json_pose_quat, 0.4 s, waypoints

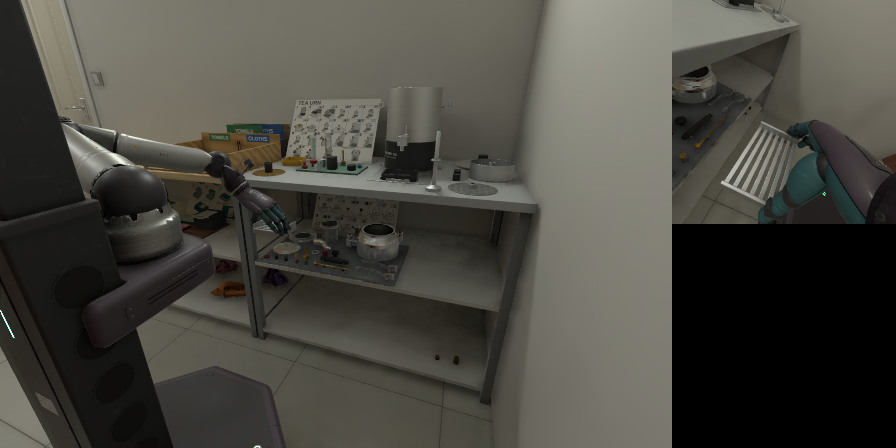R 448 -24 680, 22 -2 -97, 0 -100 2, 96, tips 15 -15 122, 21 109 123, 4 108 125, -13 103 122, -28 100 104. Base. Camera -308 -568 1044, 86 36 -37, 38 -92 -2
{"arm": {"position": [0.448, -0.024, 0.680], "rotation": [0.009, 0.994, 0.000, 0.113], "gripper": 0.096, "thumb": [0.015, -0.015, 0.122], "index": [0.021, 0.109, 0.123], "middle": [0.004, 0.108, 0.125], "ring": [-0.013, 0.103, 0.122], "little": [-0.028, 0.100, 0.104]}, "base": [0.000, 0.000, 0.000]}

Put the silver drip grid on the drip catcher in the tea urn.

{"arm": {"position": [0.448, -0.023, 0.729], "rotation": [0.008, 0.994, 0.000, 0.113], "gripper": 0.094, "thumb": [0.015, 0.008, 0.127], "index": [0.020, 0.096, 0.127], "middle": [0.005, 0.098, 0.126], "little": [-0.028, 0.102, 0.104]}}
